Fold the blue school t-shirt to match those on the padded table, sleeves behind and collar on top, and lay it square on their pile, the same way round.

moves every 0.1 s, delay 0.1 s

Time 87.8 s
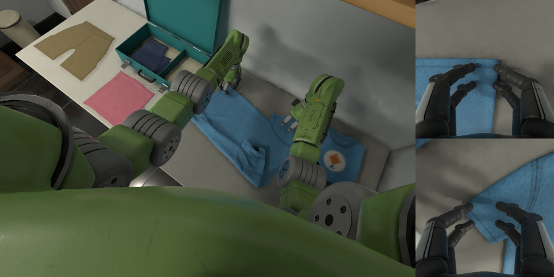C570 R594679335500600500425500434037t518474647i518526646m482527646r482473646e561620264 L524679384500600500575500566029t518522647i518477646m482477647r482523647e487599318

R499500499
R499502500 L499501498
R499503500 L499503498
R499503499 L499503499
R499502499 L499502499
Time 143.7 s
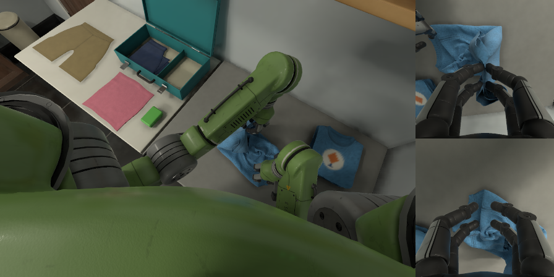C569 R551662271500600500402500520019t518482646i518518647m482518646r482482646e545621198 L535638313500600500433500574000t518507647i518491647m482491646r482507647e476603273

L496500501 B500500494
L498500500500499500500
L499500500
hold
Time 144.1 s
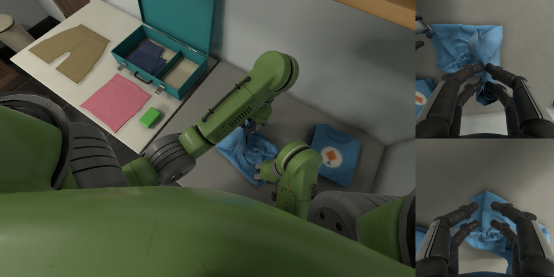C569 R551662271500600500402500520019t518482646i518518647m482518646r482482646e545621198 L534638314500600500431500572000t518507647i518491647m482491646r482507647e475603273

hold
hold
hold
hold
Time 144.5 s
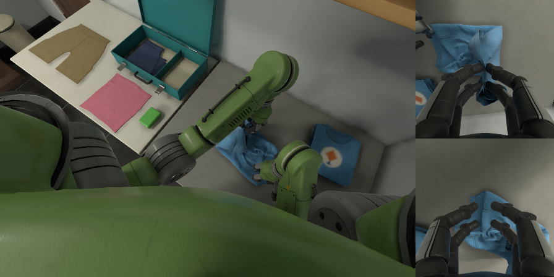C569 R551662271500600500402500520019t518482646i518518647m482518646r482482646e545621198 L534638314500600500431500572000t518507647i518491647m482491646r482507647e475603273

hold
hold
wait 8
R499499500
R499496500e500496500 Le499499500
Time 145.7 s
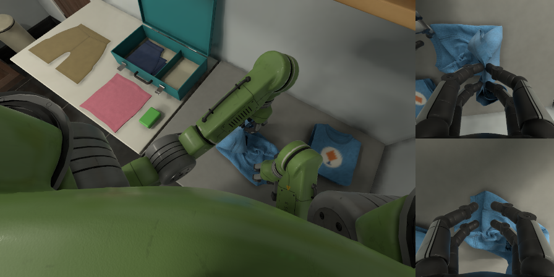C569 R551662271500600500402500520019t518482646i518518647m482518646r482482646e545621198 L534638314500600500431500572000t518507647i518491647m482491646r482507647e475603273

R499492499e500492500 L499500500e499498499
R500488499e499488499 L499501500e499498499
R500485500e499486500 Le499498499
R499483500e500485500 Le499498499
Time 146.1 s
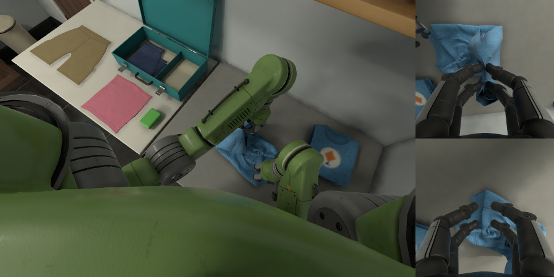C569 R551661271500600500402500520019t518482646i518518647m482518646r482482646e545621198 L534641314500600500431500572000t518507647i518491647m482491646r482507647e475605273

R499483500e500486500 Le499499499
R499486499e500487500 Le499499499
R500487500e499488500 Le499498499
R499488500e500488500 Le499498499
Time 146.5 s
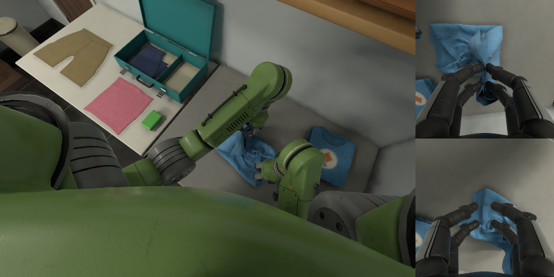C569 R551659271500600500402500520019t518482646i518518647m482518646r482482646e545620198 L534646314500600500431500572000t518507647i518491647m482491646r482507647e475609273

R499488500e500488500 Le499497499
R499488500e500488500 Le499497499
R500487500e499488500 Le499497499
R499487499e499488500 Le499497499
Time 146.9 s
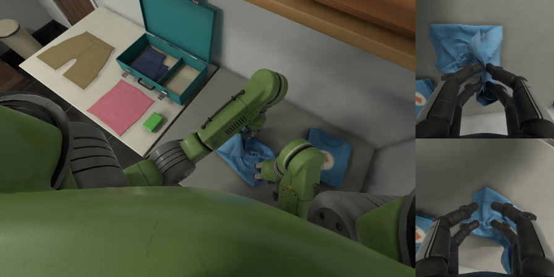C569 R551659271500600500402500520019t518482646i518518647m482518646r482482646e545620198 L534651314500600500431500572000t518507647i518491647m482491646r482507647e474613273

R499488499e500489499 L499499499e499496499
R499489500e500489500 Le499496499
R500490500e499489500 L499499499e499496499
R499491500e499490499 L500498500e499496499
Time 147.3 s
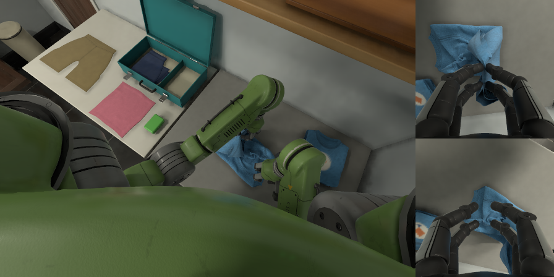C569 R551659271500600500402500520019t518482646i518518647m482518646r482482646e545620198 L534656314500600500431500572000t518507647i518491647m482491646r482507647e474617272

R499495499e500493499 Le499496499
hold
Re499499500 Le499500499
hold
R499499500
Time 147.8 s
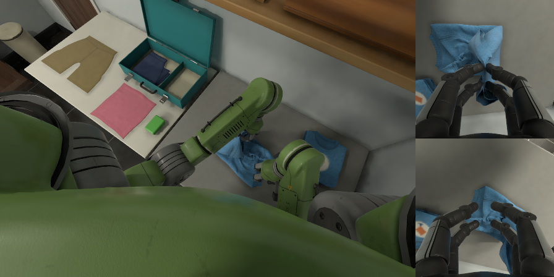C569 R551660271500600500402500520019t518482646i518518647m482518646r482482646e545619198 L534658314500600500431500572000t518507647i518491647m482491646r482507647e473618272

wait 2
L498500500 B500500499
B500500498
L497499500500499500500 B500500496
L496499501 B500500495
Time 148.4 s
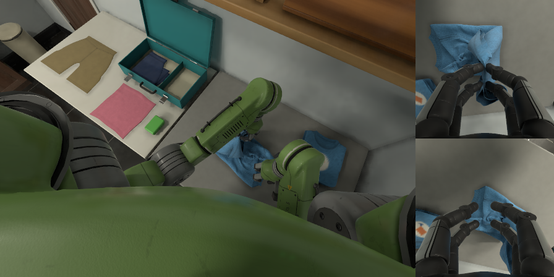C569 R551660271500600500402500520019t518482646i518518647m482518646r482482646e545619198 L534658314500600500431500572000t518507647i518491647m482491646r482507647e473618272

L495500501500498500500 B500500494
L495500501 B500500493
L494499502500498500500 B500500491
L493499502500498500500 B500500490
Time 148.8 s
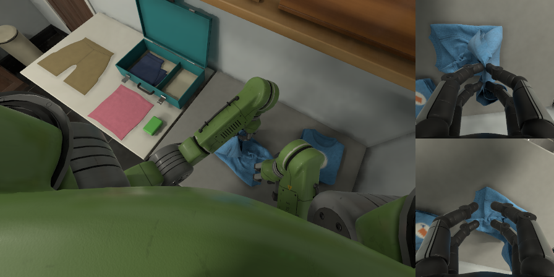C569 R551660271500600500402500520019t518482646i518518647m482518646r482482646e545619198 L532658315500600500429500571000t518507647i518491647m482491646r482507647e472618272

L492500502500498500500 B500500489
L492500503500498500500 B500500488
L491499503500497500500 B500500486
L490499503500497500500 B500500485
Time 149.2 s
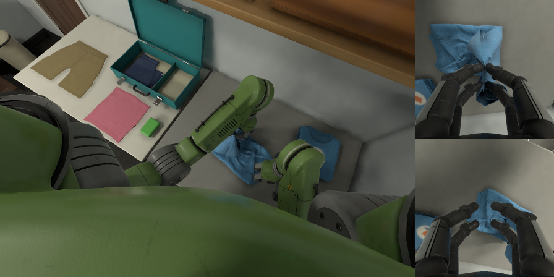C569 R551660271500600500402500520019t518482646i518518647m482518646r482482646e545619198 L529658316500600500427500568000t518507647i518491647m482491646r482507647e470618271

L490500503500497500500 B500500484
L489500503500496500500 B500500483
L488499503500496500500 B500500482
L487499503500496501500 B500500481
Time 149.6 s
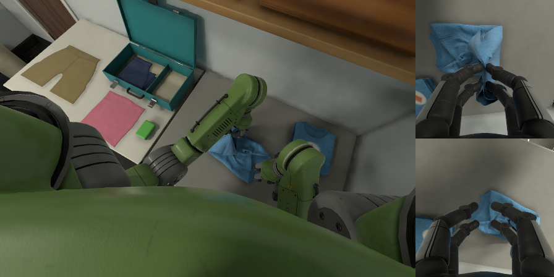C569 R551660271500600500402500520019t518482646i518518647m482518646r482482646e545619198 L524658318500600500423501564000t518507647i518491647m482491646r482507647e468619271

L487500503500496501500 B500500481
L487500503500496500500 B500500480
L486500503500496500500 B500500479
L485499503500496500500 B500500478
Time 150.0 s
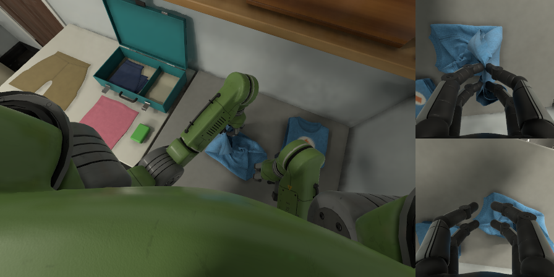C569 R551660271500600500402500520019t518482646i518518647m482518646r482482646e545619198 L519658319500600499420501560000t518507647i518491647m482491646r482507647e465619270

L484500502500495500500 B500500477
L484500503500495500500 B500500477
L484500503500495501500 B500500477
L484499502500495501500 B500500476
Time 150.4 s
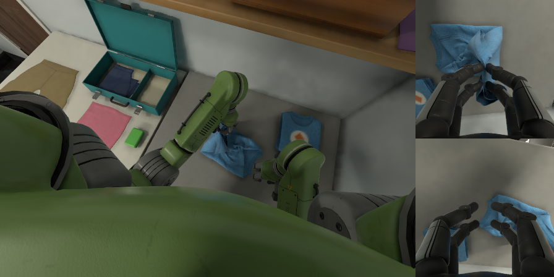C569 R551660271500600500402500520019t518482646i518518647m482518646r482482646e545619198 L512658321500600499416501554000t518507647i518491647m482491646r482507647e462619268

L484500502500495500500 B500500475
L484500502500495500500 B500500475
L484500501500495500500 B500500475
L483500500500495501500 B500500475
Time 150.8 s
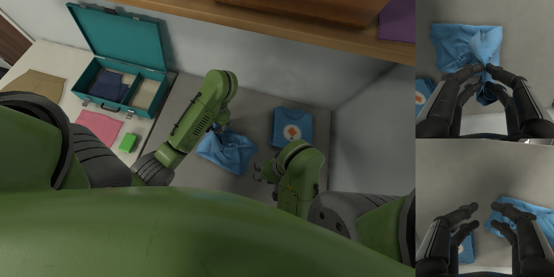C569 R551660271500600500402500520019t518482646i518518647m482518646r482482646e546619198 L506658322500600499412501547000t518507647i518491647m482491646r482507647e459620266

L483500501500495501500 B500500475
L483500501500495500500 B500500475
L483499500500495500500 B500500475
L483500499500495501500 B500500475
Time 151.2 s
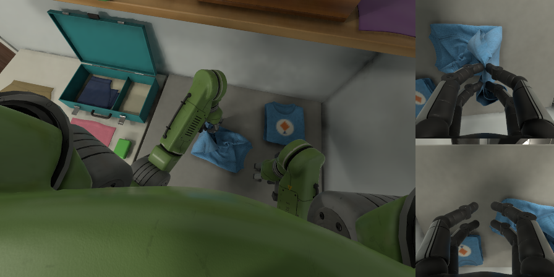C569 R551660271500600500402500520019t518482646i518518647m482518646r482482646e546619198 L498658322500600499409501541000t518507647i518491647m482491646r482507647e456620263

L483500500500495501500 B500500475
L484500499500495500500 B500500475
L484500499500495500500 B500500476
L484500499500495500500 B500500477
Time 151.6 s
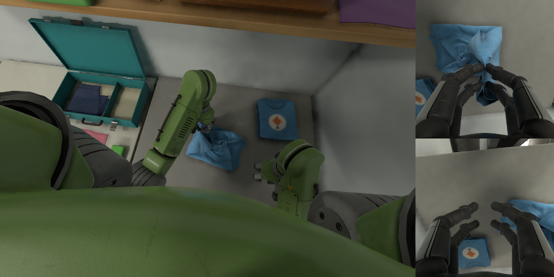C569 R551660271500600500402500520019t518482646i518518647m482518646r482482646e546619198 L492658322500600499406501534000t518507647i518491647m482491646r482507647e453620260

L484500498500496500500 B500500477
L485500498500496501500 B500500477
L486500498500495501500 B500500478
L486499498500495500500 B500500478
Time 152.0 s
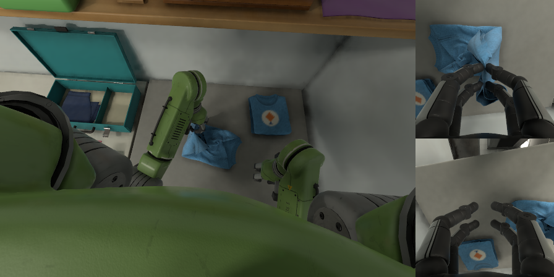C569 R551660271500600500402500520019t518482646i518518647m482518646r482482646e546619198 L485658321500600500404500527000t518507647i518491647m482491646r482507647e451620257

L486500498500496500500 B500500479
L487500498500496500500 B500500480
L488500497500496501500 B500500481
L488500497500497501500 B500500482
